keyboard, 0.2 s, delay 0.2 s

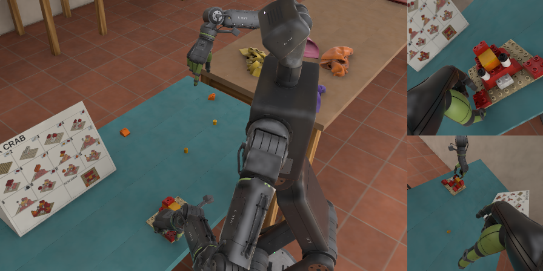R 23 832 1309, 0 100 1, -46 1 -89, 63, tips 15 -7 124, 16 98 125, 7 43 74, -10 40 66, -21 39 59. L -70 1129 810, 1 100 2, 74 0 -67, 25, tips 14 -19 124, 15 -75 125, 6 -43 74, -10 -41 66, -21 -39 60. Base. Camera 1164, 2 65 76, 100 -4 0

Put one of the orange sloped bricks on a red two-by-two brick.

R> d5 f24 w28 q14 x23 thumb 0 6 0 index 0 -6 0 L> a17 r45 s7 x1
